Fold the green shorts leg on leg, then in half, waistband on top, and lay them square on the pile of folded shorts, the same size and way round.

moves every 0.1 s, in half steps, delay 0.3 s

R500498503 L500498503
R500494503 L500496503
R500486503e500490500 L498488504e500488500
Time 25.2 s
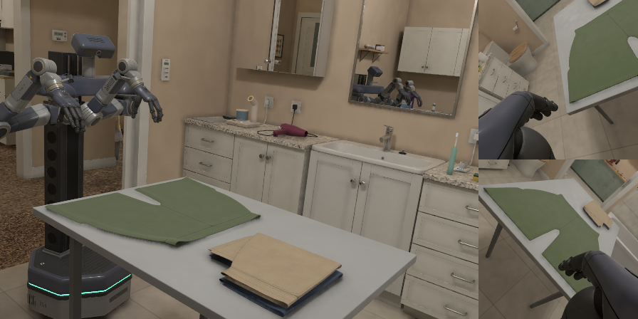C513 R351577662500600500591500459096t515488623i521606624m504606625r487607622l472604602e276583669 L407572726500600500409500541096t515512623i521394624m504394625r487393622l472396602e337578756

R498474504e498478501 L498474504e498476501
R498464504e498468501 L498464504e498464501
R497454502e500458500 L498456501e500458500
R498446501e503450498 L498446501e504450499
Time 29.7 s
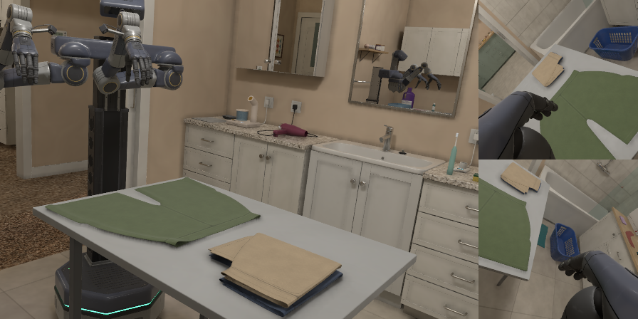C513 R326533633500600500553500415096t515488623i521606624m504606625r487607622l472604602e268539681 L408528654500600500447500585096t515512623i521394624m504394625r487393622l472396602e368535718

B548503433
B544504439
B539504446
B533503453
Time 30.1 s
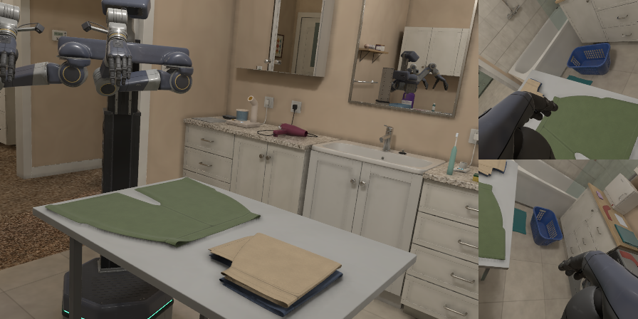C513 R312533626500600500531500405096t515488623i521606624m504606625r487607622l472604602e266539687 L397528628500600500468500595096t515512623i521394624m504394625r487393622l472396602e372535700

B528503461
B522503469
B516502478
B509501487
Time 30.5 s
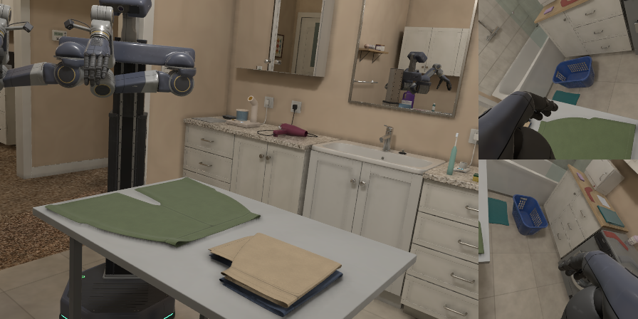C513 R301533623500600500515500401096t515488623i521606624m504606625r487607622l472604602e266539691 L385528611500600500485500599096t515512623i521394624m504394625r487393622l472396602e373535686

hold
hold
hold
hold
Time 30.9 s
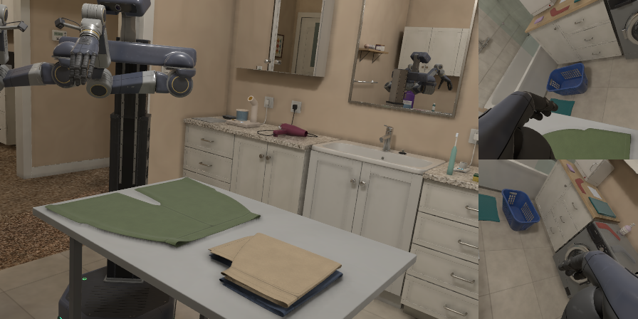C513 R296533623500600500508500400096t515488623i521606624m504606625r487607622l472604602e267539693 L379528604500600500492500600096t515512623i521394624m504394625r487393622l472396602e372535680

hold
hold
hold
hold
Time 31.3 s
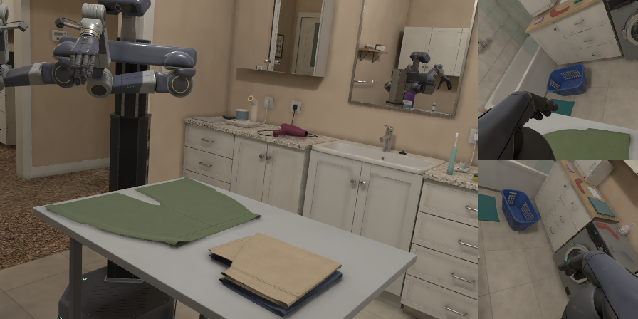C513 R296533624500600500508500400096t515488623i521606624m504606625r487607622l472604602e267539693 L379528605500600500492500600096t515512623i521394624m504394625r487393622l472396602e372535680

R516502500500496500500t500501501i500499501m500498500r500498500l500499501 L514500504t500499500i500501500m500502500r500502500l500501501e500498500
R532508495500492500500t500510501i500490501m500490500r500490500l500493504 L527504502500502500500t500490501i500510501m500510500r500510500l500507504e498492507
R544514491500490500500t500512501i500487501m500488500r500488500l500492504 L536508500t500489501i500513501m500512500r500512500l500508504e498494507
R548516490500488500500t500515501i500487500m500488500r500488500l501492504 L540508499500504500500t500485501i500514501m500512500r500512500l501508504e498494507
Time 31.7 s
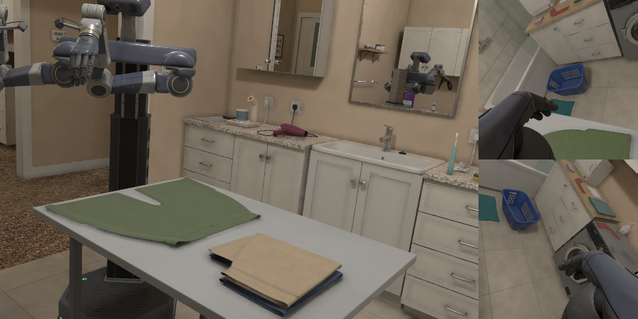C513 R296533623500600500508500400096t515488623i521606624m504606625r487607622l472604602e267539693 L379528605500600500492500600096t515512623i521394624m504394625r487393622l472396602e372535680

R554516490500486500500t500513500i500488500m500488500r500488500l501491503 L546508499t500487500i500512500m500512500r500512500l501508504e500496500
R561518490500486500500t500512500i500488500m500488500r500488500l500492503 L550508501500504500500t500488500i500511500m500512500r500512500l500508503
R568522489500484500500t500505500i500495500m500490500r500490500l500491502 L557512501t500499500i500499500m500501500r500506500l500507502
R574526487500482500500t500505500i500496500m500495500r500495500l500493501 L561514500500504500500t500488500i500505500m500503500r500506500l500508501
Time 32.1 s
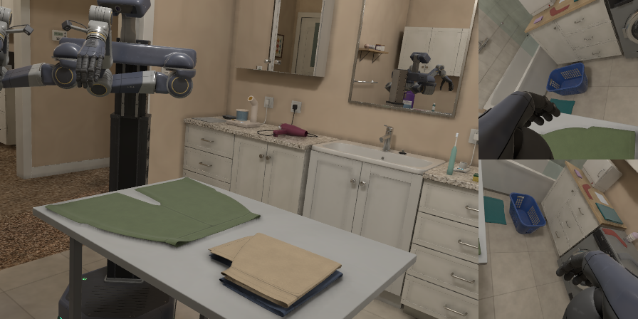C513 R303535621500600500514500401082t515498624i521594625m504596625r488596622l472597606e267540688 L385529604500600500493500600082t515502624i521406625m504404625r488404622l472403606e372533681

R579526483499480498500t500504500i500498500m500499500r500498500l500495500 L566514499500506500500t500497500i500504500m500504500r500503500l500503500
R584528484499478498500t501517498i500491499m500497499r500499500e509502447 L570516498500506500500t500497500i500503500m500505500r500503500l500503500e508494478
R591528486498476501500t500503500i500498500m500498500e508498445 L576518499500504500500t500497500i500502500m500501500e504490473
R595530488498474501500t500497500i500501500m500499500e516498433 L577518500500506500500t501481497i500509499m500504499
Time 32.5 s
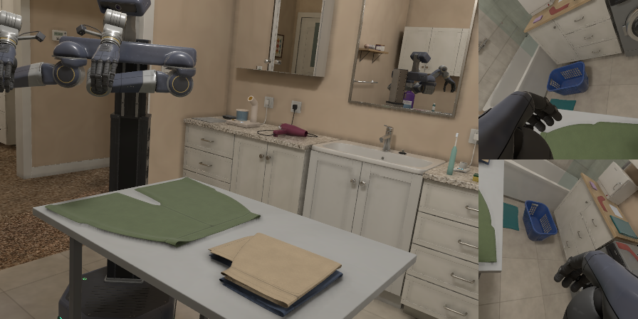C513 R318541618500600501527501404057t515511624i521582625m504582625r488582622l473585610e267541680 L397532604500600500497500600061t515490625i521415626m504413625r488416622l473414610e373533678

R598532488499474498500e522500431 L580518500497506500500t500501500i500501500m500501500e510482464
R598534488499474498500 L580520500499506498500m500501500e510466474
R595532491500474500500 L577522500500506500500e515462468
R595532494500472500500 L575522501500506500500e520470458
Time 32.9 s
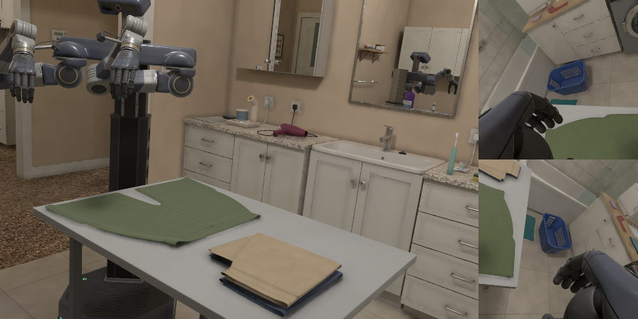C513 R337548614499600500544500410047t515518624i521578625m504580625r488581622l472583609e269540667 L413536603500600501501499600046t515481624i521421626m504418625r488419622l472417609e374531671

R592532496499472498500 L575522501499506498500t500501500
R590532500499474498500 L574524500500506500500
R587530503499474498500 L571524502500506500500
R583530505499474498500 L568524502500506500500
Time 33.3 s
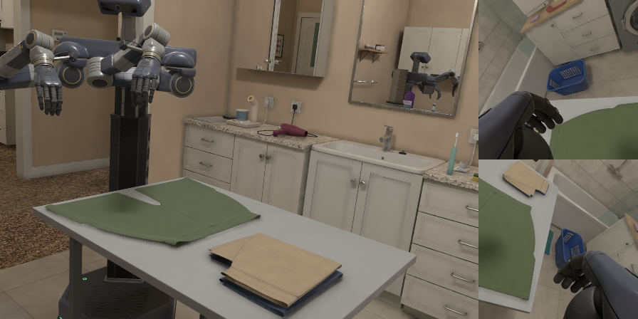C513 R358555611499600501561501421051t515514624i521580625m504580625r488581622l472583609e276540651 L430541602500600500506500600052t515486625i521420626m504419625r488419622l472417610e378524664

R577530510500474500500e545508454 L567524503500506500500e541484449
R574530513500472500500e543506458 L567524503500506500500e544480449
R571528515499472498500 L564524503499508498500
R567528520499474498500 L561524505499508498500
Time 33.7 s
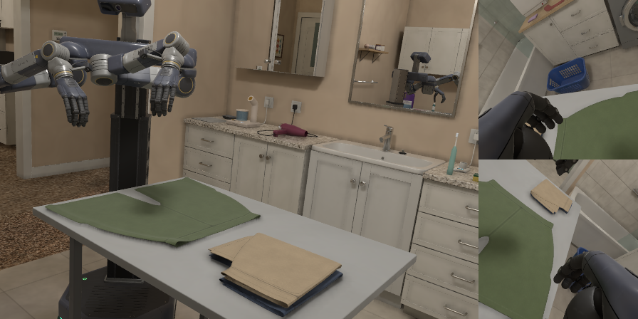C513 R377563611500600500576500435052t515514624i521580625m504580625r488581622l472583609e286543637 L445547602500600500511500599052t515487625i521420626m504419625r488419622l472417610e385521652

R561528525499474498500 L558524505500506500500
R557528529500474500500 L555526505500506500500e548482464
R552528533500474500500 L553526506500506500500e544468472
R548528538499472498500 L552526507500506500500e546480471
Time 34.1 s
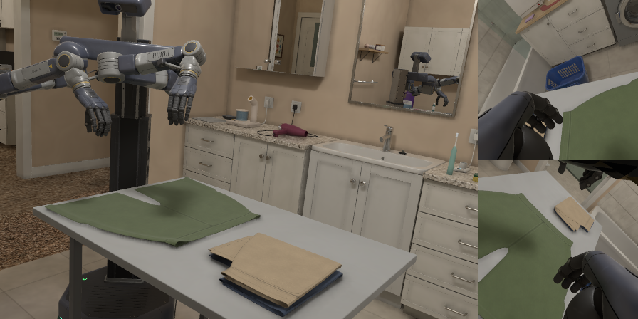C513 R391568613500600500587500450052t515514624i521580625m504580625r488581622l472583609e296545629 L457552602500600500516500599052t515487625i521420626m504419625r488419622l472417610e395518641

R544528542499474498500 L549526507499506498500e548498470
R538526544500476500500 L546526507499508498500e546504471
R536526548500476500500 L545528508500508500500
R537526550500476500500 L543528509500508500500
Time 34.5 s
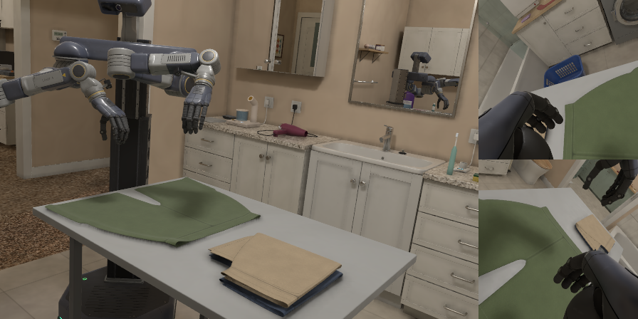C513 R404576621500600500596500471052t515514624i521580625m504580625r488581622l472583609e305548624 L471558603500600500521500598052t515487625i521420626m504419625r488419622l472417610e406514634

R537526550500476500500 L543528509500508500500
R536526551500476500500e537508488 L542528508500510500500e552508479
R536524551499476498500 L542530508500510500500e553496483
R536524551500476500500 L541530506500510500500e551490487
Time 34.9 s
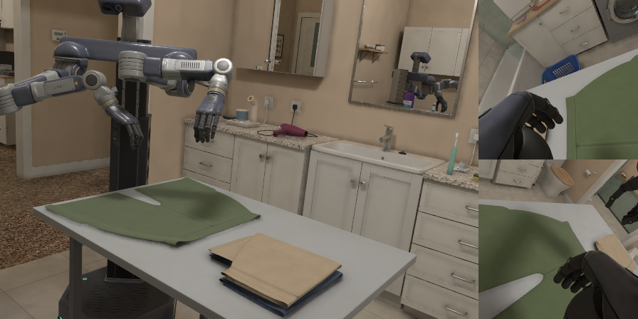C513 R413582630500600500599500490052t515514624i521580625m504580625r488581622l472583609e313551621 L481565604500600500527500596052t515487625i521420626m504419625r488419622l472417610e417515628

R537526553502476499500 L539530507500508500500e550498488
R538524554502476499500 L539530507499508498500e550512488
R536524555500476500500 L537530508499508498500e548518490
R536524555500476500500 L536532507500510500500e549518491
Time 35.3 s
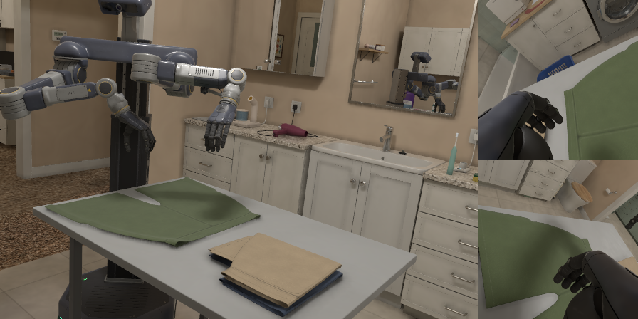C513 R421588641499600500600501508052t515514624i521580625m504580625r488581622l472583609e322553618 L490571605500600500534500594052t515487625i521420626m504419625r488419622l472417610e428515624

R538524557499476498500 L535532508500510500500
R538524557499476498500 L535532508500508500500
R536522558500476500500 L532532508500508500500
R535522559502476499500 L530532509499510498500
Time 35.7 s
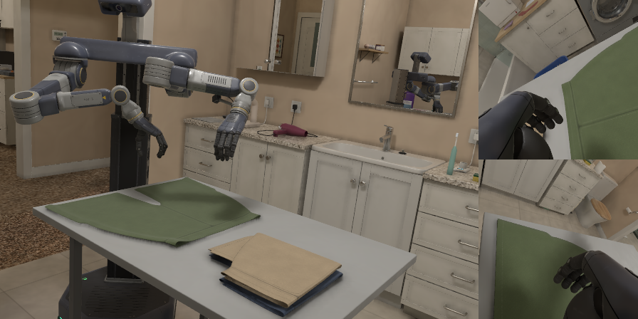C513 R429593653499600500596501526052t515514624i521580625m504580625r488581622l472583609e334555617 L498578606500600500540500592052t515487625i521420626m504419625r488419622l472417610e439518621

R536522561502476499500 L529534508499510498500
R536522561500476500500e562502510 L527534509500508500500
R535520559500478500500e561500513 L527534509500508500500
R533520561499478498500e561504518 L525532508499510498500
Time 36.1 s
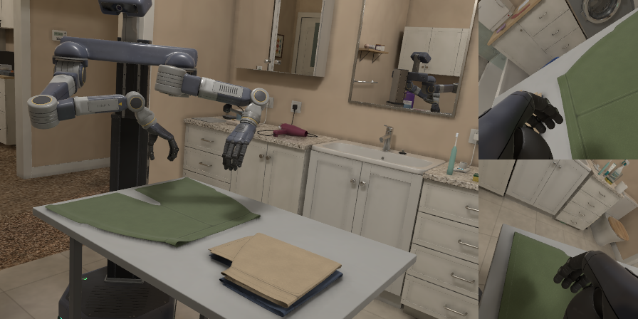C513 R438599665500600500590500544052t515514624i521580625m504580625r488581622l472583609e347558618 L506586608500600500547500588052t515487625i521420626m504419625r488419622l472417610e449523620

R529518559500478497500e555508520 L519530508499508498500
R528516554502480499500e550506521 L516528508500508500500
R526514551502482499500e549504523 L515526509500508500500
R523514548500482500500 L513526507500506500500
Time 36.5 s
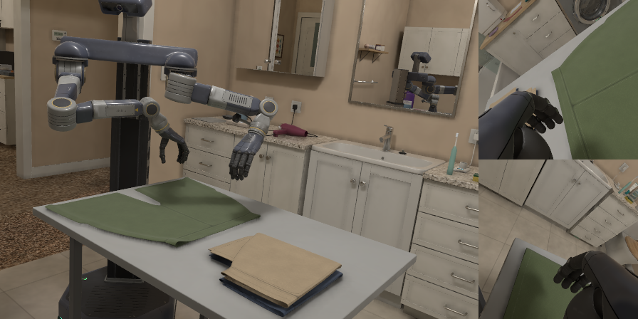C513 R446604678499600500581501559052t515514624i521580625m504580625r488581622l472583609e361559621 L513594609500600500553500585052t515487625i521420626m504419625r488419622l472417610e457529621

R521514545500484500500 L512524508500504500500
R520510541499486498500 L509520508499506498500
R516508536500488497500 L508518507499506498500
R512508531502490499500 L504514505500504500500
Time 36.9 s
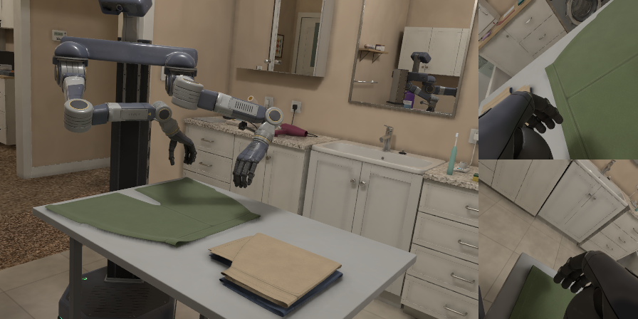C513 R452607689499600500571501570052t515514624i521580625m504580625r488581622l472583609e372559626 L516600610500600500557500582052t515487625i521420626m504419625r488419622l472417610e463533622

R510508528500492500500 L504512505500502500500
R509504524500494500500 L504510505500502500500e511504504
R504502515500496500500 Le510498503
hold
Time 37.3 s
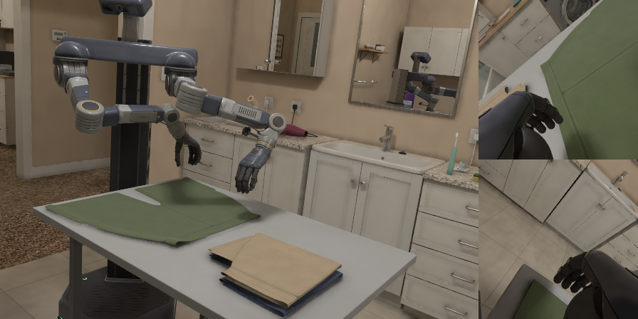C513 R457610697500600500564500577052t515514624i521580625m504580625r488581622l472583609e379561630 L519605612500600500560500580052t515487625i521420626m504419625r488419622l472417610e466536623

L497498502
hold
hold
hold
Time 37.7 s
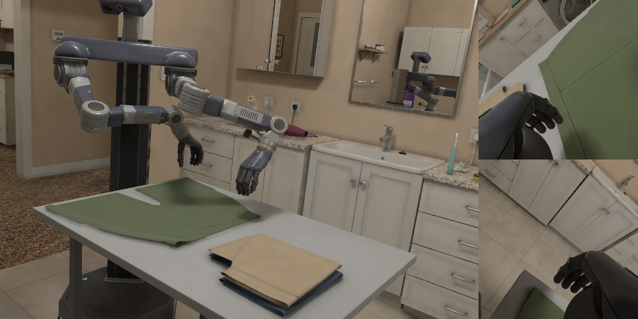C513 R458611700499600500561501579052t515514624i521580625m504580625r488581622l472583609e382561633 L519607612500600500561500579052t515487625i521420626m504419625r488419622l472417610e467536623

hold
L498496504
R497498502
hold
hold
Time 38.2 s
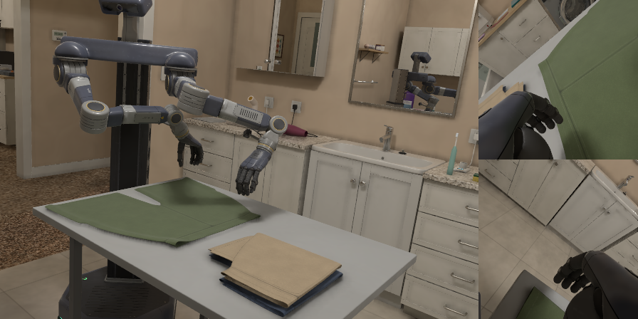C513 R458610700499600500561500579052t515514624i521580625m504580625r488581622l472583609e382561632 L519607612500600500561500579052t515487625i521420626m504419625r488419622l472417610e467536623

hold
R500512503 L500512503
R501524504 L502528503
R501532504 L505538506
R501536504 L507544505
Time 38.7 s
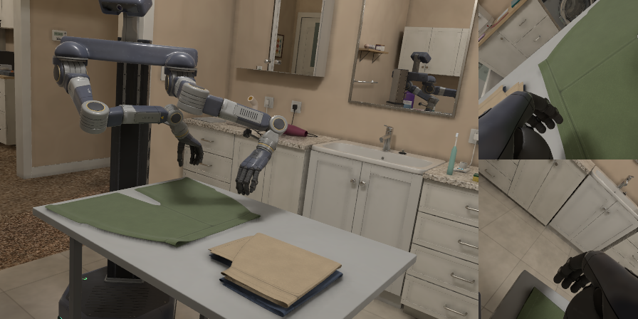C513 R458610700499600500561500579052t515514624i521580625m504580625r488581622l472583609e382561632 L519606612500600500561500579052t515487625i521420626m504419625r488419622l472417610e467536623

R501538504e501512507 L507546505
R501536507 L507544505e517518509
R499532506 L505538503
R499526506 L502530503
